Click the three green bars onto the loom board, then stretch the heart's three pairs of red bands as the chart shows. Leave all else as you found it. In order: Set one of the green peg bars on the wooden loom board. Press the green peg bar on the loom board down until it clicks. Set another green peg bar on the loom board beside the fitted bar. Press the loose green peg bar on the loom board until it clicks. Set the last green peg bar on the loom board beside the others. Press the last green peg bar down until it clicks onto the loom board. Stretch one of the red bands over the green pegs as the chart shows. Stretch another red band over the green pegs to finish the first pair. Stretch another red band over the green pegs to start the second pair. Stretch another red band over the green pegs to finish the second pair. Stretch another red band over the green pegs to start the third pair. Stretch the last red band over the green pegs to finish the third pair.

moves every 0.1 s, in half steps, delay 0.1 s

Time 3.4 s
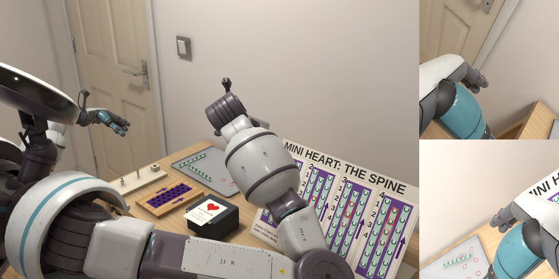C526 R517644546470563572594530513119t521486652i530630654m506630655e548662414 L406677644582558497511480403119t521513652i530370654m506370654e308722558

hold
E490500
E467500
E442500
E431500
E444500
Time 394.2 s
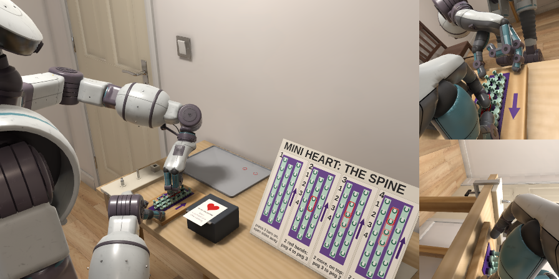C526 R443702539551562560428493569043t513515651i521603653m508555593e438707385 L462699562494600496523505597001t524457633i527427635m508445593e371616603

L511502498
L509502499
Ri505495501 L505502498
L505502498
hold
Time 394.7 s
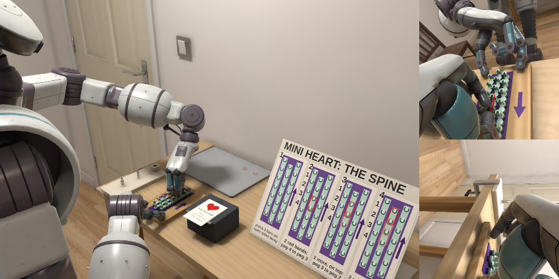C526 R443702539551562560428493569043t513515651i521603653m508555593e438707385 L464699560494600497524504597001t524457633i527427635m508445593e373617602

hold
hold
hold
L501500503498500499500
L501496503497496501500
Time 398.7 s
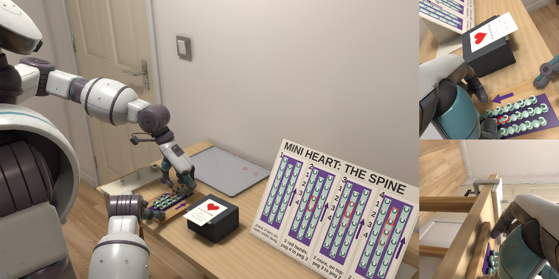C526 R443702539551562560428493569043t513515651i521603653m508555593e438707385 L465696557489599507416487552017t524468633i525416635m508445593e347608605

hold
L504514501501498515500
L508526501502496526500
Ri505496501 L511524499500498519500
L506518502
Rt512500502 L499514502e508498501
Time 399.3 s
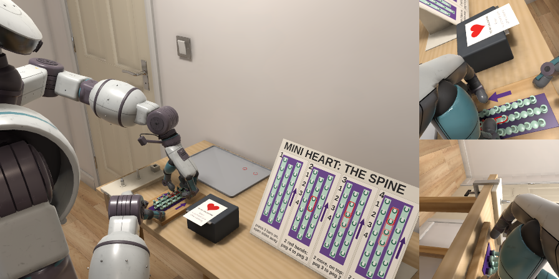C526 R443702539551562560428493569043t513515651i521603653m508555593e438707385 L466699557477597508417476551017t524468633i525416635m508445593e355609605

L499510502
hold
hold
L501504503
hold
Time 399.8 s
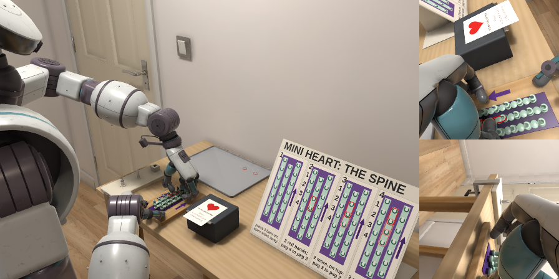C526 R443702539551562560428493569043t513516652i521603653m508555593e437707385 L465701557477597508417476551017t524468633i525416635m508445593e356609605

L501506503
hold
L501508503
L501510504
Rt511499501 L501510504500500500500
Rt511499500
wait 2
L501508503t499500502
L499508504
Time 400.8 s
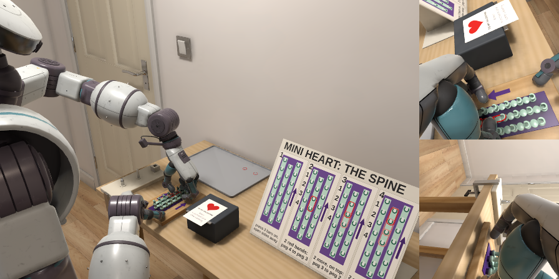C526 R443702539551562560428493569043t513515651i521603653m508555593e438707385 L465701557476597508417476551017t525468632i525416635m508445593e356609605

hold
hold
L501506504t500501500
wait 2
L501502504
L501496504
Rt512500501 L499494502
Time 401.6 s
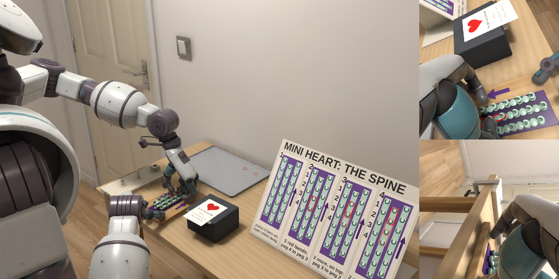C526 R443702539551562560428493569043t513515651i521603653m508555593e438707385 L465701557476597508417476551017t524468633i525416635m508445593e356609605

L500494500
L496496494
L489500488t500499500
L486504485
L488504485
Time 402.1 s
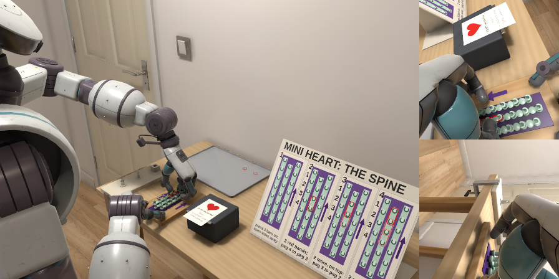C526 R443702539551562560427493568043t513515651i521603653m508555593e438707385 L463700555477597508417476551017t524469634i525416635m508445593e354608605

Rt512501501 L494506492
L500508500
L501508503
Rt512501502 L501506503
L501506503
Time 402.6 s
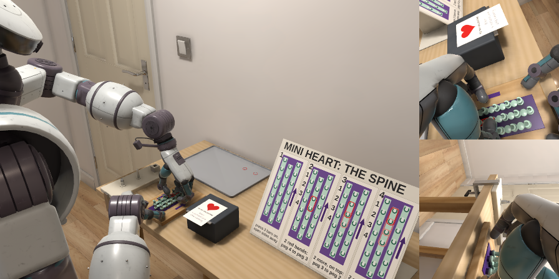C526 R443702539551562560427493568043t513515651i521603653m508555593e438707385 L462701553477597508417476551017t524468634i525416635m508445593e353609605

hold
Ri505496500
Lt500501500
hold
hold
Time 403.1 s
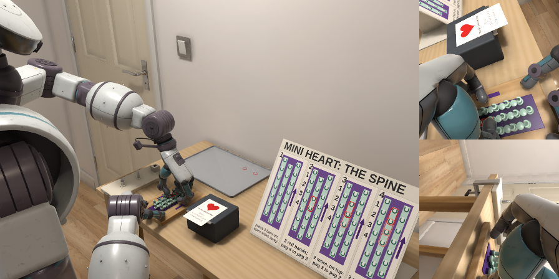C526 R443702538551562560428493569043t513516652i521603653m508555593e437707385 L461701553477597508417476551017t524468634i525416635m508445593e353609605

L501502504
L501504504
L501504504
Rt511500501
Rt511499500i505496501 L501504503
hold
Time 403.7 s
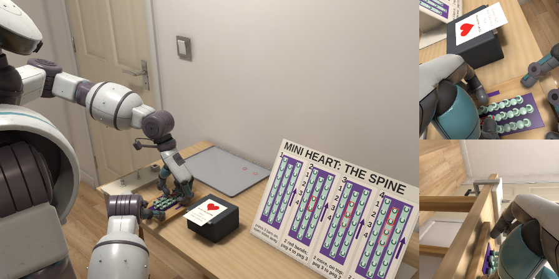C526 R443702539551562559428493569043t513516652i521603653m508555593e437707385 L461701554477597508417476551017t524469634i525416635m508445593e353609605

hold
Ri505496501 L501502504t500499500
L500502506
L500498506
L501496504
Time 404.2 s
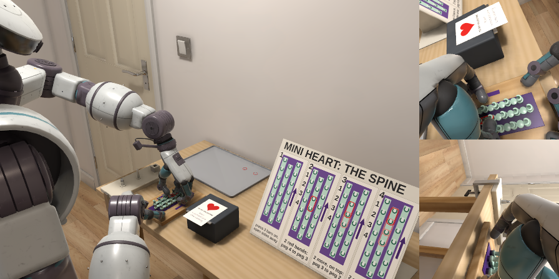C526 R443702539551562560428493569043t513515651i521603653m508555593e438707385 L461701554477597508417476551017t524468633i525416635m508445593e353609605

L501494503
Ri505496501 L501494503
hold
hold
hold
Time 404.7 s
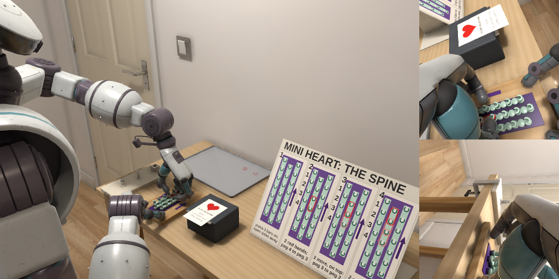C526 R443702539551562560427493568043t513515651i521603653m508555593e438707385 L461700554477597508417476551017t524468633i525416635m508445593e352608605

Rt512500502 L504504499502486501500
L509504499502472501500
Rt512501502 L507506498500480500500
L504508501
L501508503500498500500
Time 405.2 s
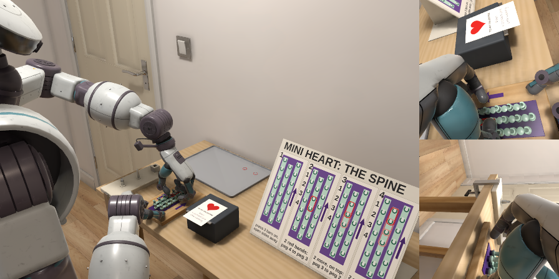C526 R443702538551562560428493569043t513516652i521603653m508555593e438707385 L462700553476597505411475539017t524468633i525416635m508445593e352609605

L501508503
L501506503e502494501
Rt511500500
Rt511499500
hold
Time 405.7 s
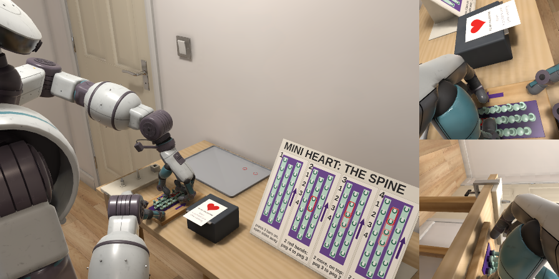C526 R443702538551562560428493569043t513515651i521603653m508555593e437707385 L462701553476597506411475538017t524468633i525416635m508445593e352609605

hold
L499506504
Ri505496500 L498508506
L498508506t500500501
L499508504t500501501
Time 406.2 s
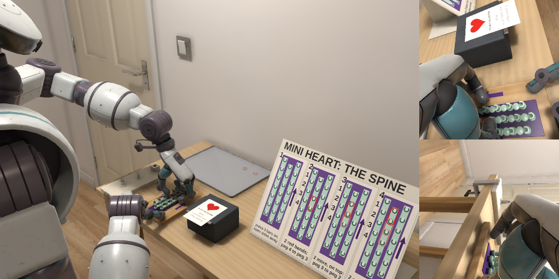C526 R443702539551562560428493569043t513515651i521603653m508555593e438707385 L462701554476597506411475538016t524468633i525416635m508445593e352609605

L499506504
Lt500501500
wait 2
Rt512500501 L500504500498516499500
L500504500498530499500
Ri505495501 L501504503500522500500
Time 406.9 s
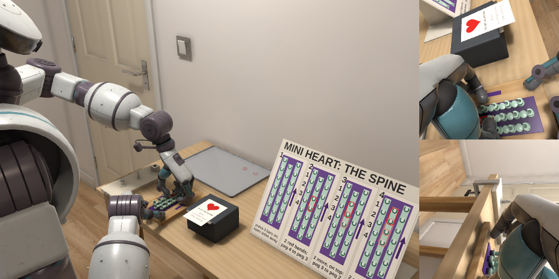C526 R443702539551562560428493569043t513515651i521603653m508555593e438707385 L461702554476597507414476546016t525467633i525416635m508445593e352609605

Rt512500502 Lt499502501
hold
Lt499502501
Rt512500501i505495501 L503506503
Lt499502501
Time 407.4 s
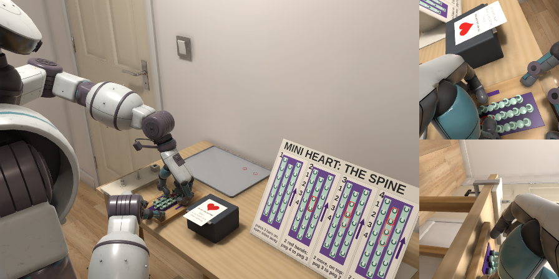C526 R443702539551562560428493569043t513515652i521603653m508555593e437707385 L461702554476597509417475551017t524468633i525416635m508445593e353609605

hold
L498504506
L497502508
L498500506
L501498504
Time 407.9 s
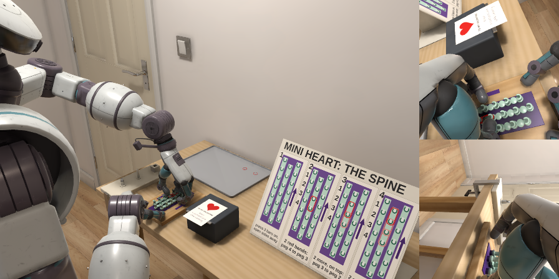C526 R443702538551562560428493569043t513515651i521603653m508555593e438707385 L461701554476597509417475551018t524469633i525416635m508445593e353609605

L502494505t500499500
L503492503
hold
hold
hold
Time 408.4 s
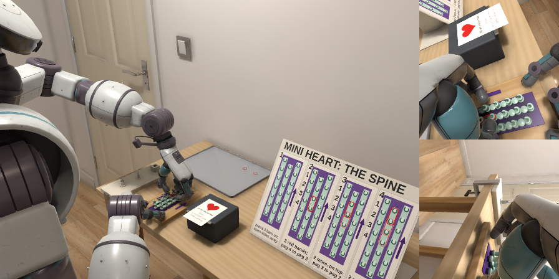C526 R443702539551562560428493569043t513515651i521603653m508555593e438707385 L461700554477597509417475551017t523469634i525416635m508445593e352608605

Rt512500501 L502490505498494495500t501497500i501504500
L503478510493488489500t501493500i501507500
L502478511491482484500t500490500i501510500
L504488512489476482500t500491500i500505500
Rt511499501 L504496512491472484500i501505500
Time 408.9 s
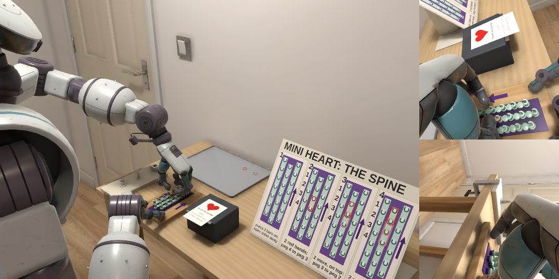C526 R443702539551562560428493569043t513515651i521603653m508555593e438707385 L462696555485599502411485543005t524461634i526424636m508445593e346607605

L502500511494470487500t501502498i501504498m500500499
L503502510498468493500t500506500i500501500m500501500e475498498
Ri505496500 L501502509501466498500t500503500i500501500e485498499
L504504508501466498500t500497501m500500501
L503504510501466498500t500494498i500505498m500500499
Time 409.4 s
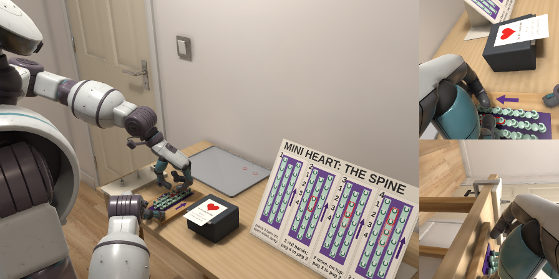C526 R443702539551562560428493569043t513515651i521603653m508555593e438707385 L463695557493600496401494514004t524462633i527427635m508446593e338607604

L501506509501466498500t501488495i502510495m500500496
L501506509501466498500t500498500i500499501m500499500
L502506507503466499500m500500502
L501506509503466499500
L501504509501466498500m500500501
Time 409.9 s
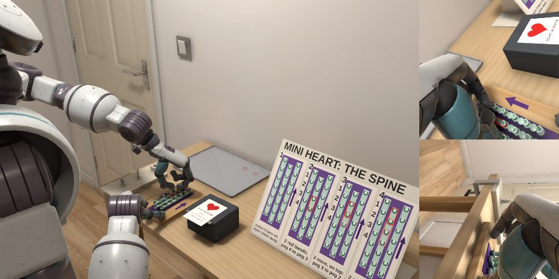C526 R443702539551562560428493569043t513515651i521603653m508555593e437707385 L463696559497600494402496481000t525455633i527428635m508446593e336611603

L503506510501466498500
Ri505496501 L504506508503466499500
Rt511499500 L502506507503466499500e517514500
L502506507503464499500
L502506507501466498500
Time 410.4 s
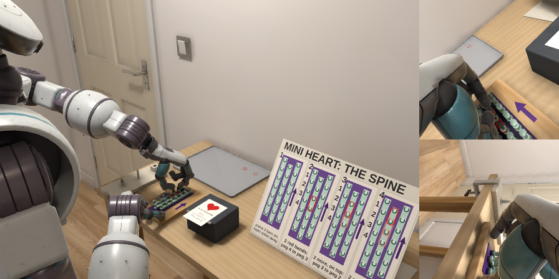C526 R443702539551562560428493569043t513515651i521603653m508555593e437707385 L464696561502600495413499450000t524456633i527427636m508446593e338615602

L502506507500468500500
L502506507502470501500
L502504505502476501500
Ri505496501 L501504503502484501500
Rt512500502 L501504503
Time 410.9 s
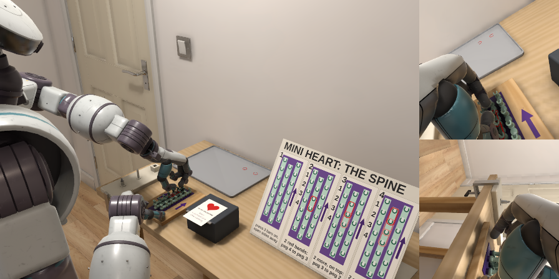C526 R443702539551562560427493568044t513515650i521603653m508555593e438707385 L464697562504600496430500429000t524456633i527427636m508446593e342620602

L501504503500498500500
Rt512501502
hold
L501502503500502500500t500501500i500499500
L503504503501514503500t499504500i499496500
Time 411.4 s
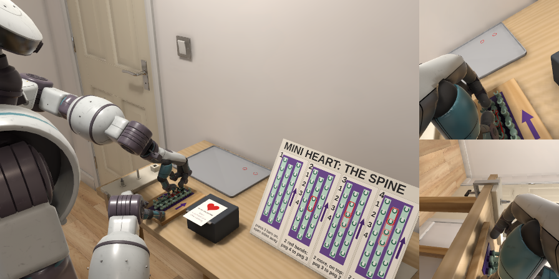C526 R443702539551562560428493569043t513515651i521603653m508555593e438707385 L464697562505600496431500427000t524456633i527427636m508446593e343621602

L503506503501528503500e484480503
L504506506502534501500t500503500
L504504506500534500500
L503506503500534500500
Rt513500501 L503506503500534500500
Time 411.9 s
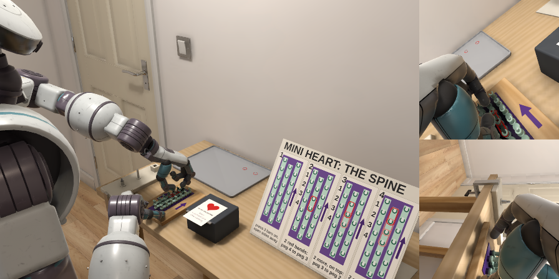C526 R443702538551562560428493569043t513515652i521603653m508555593e438707385 L465697562502600497414500448005t524460633i526424636m508446593e340617602

L505506504500534500500
L505504504502532501500
L502504505500520500500
hold
L501502503
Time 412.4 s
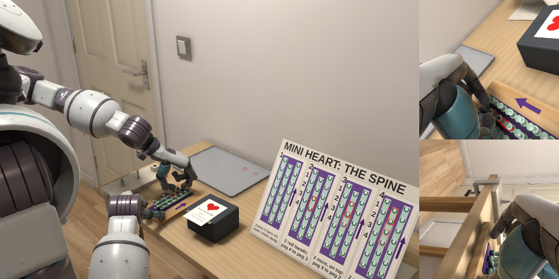C526 R443702538551562560428493569043t513515651i521603653m508555593e438707385 L465698563501600499404500471005t524460633i526424636m508446593e337614602

hold
Rt512499501 L501502503500500500500
L502506501501500496500
L502510501503500492500
Rt512499500 L502512501503500492500
L502510501
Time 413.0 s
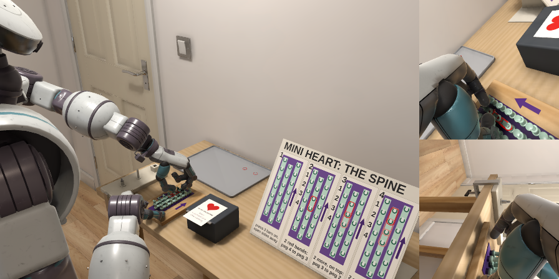C526 R443702539551562560428493569043t513515651i521603653m508555593e438707385 L465699563504600500404504471005t524460633i526423636m508446593e335614602

L501510503
hold
hold
L504500501494508504500t501502502i500499500e505486504
L506492500489516507500t501505502i500496499
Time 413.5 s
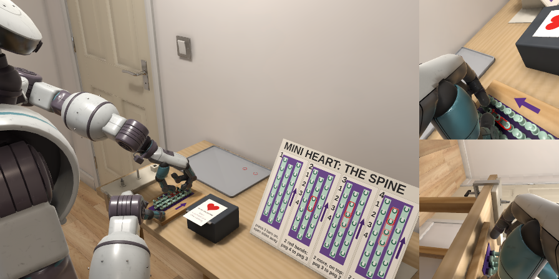C526 R443702539551562560427493568044t513515651i521603653m508555593e438707385 L465699562505600500404505472004t524459632i526423636m508446593e335615601

Rt512500502 L509492499483524507500
Rt512501502 L506498500480528508500
Rt513501502 L508498501480530510500t500500499
L509498499480530510500
L511498499478530509500
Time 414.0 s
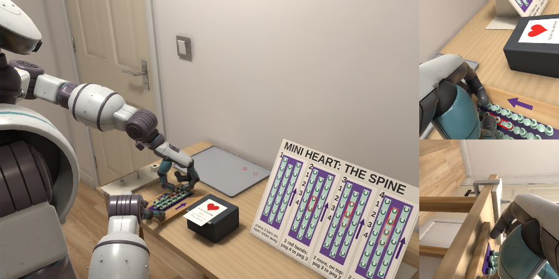C526 R443702539551562560428493569043t513515652i521603653m508555593e438707385 L466698561494599485400494497011t525464633i526420635m508446593e337609603

L509502499477530511500
L509502499480530510500
Ri505496500 L509502499480528510500e543506504
L508508501482524509500
L509512499487518506500
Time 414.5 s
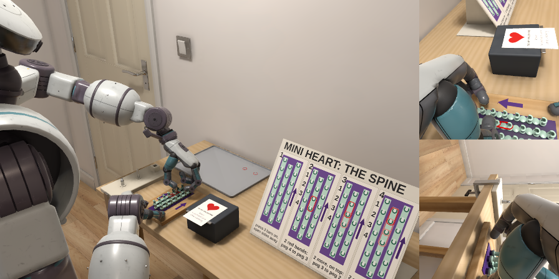C526 R443702539551562560428493569043t513515652i521603653m508555593e438707385 L467698559479593471404487525010t525464633i526420635m508446593e346609604

Rt512499501 L504510499
L501504503497502501500
hold
hold
hold
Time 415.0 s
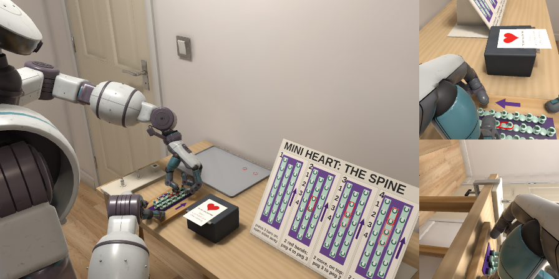C526 R443702539551562560428493569043t513515652i521603653m508555593e437707385 L467699559476592468406486532010t525464633i526420635m508446593e350611604

Rt512499500 L498506499
L496506499
Ri505496501 L497508501
L499510502
Rt512500501 L502512501
L501512503
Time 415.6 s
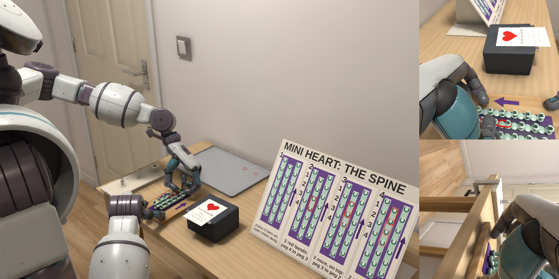C526 R443702539551562560428493569044t513515651i521603653m508555593e438707385 L466700558476592468406486531010t525464633i526420635m508446593e350611604

L501508503
L501502503t499500501
Ri505496501
Lt499501501
Rt513501502
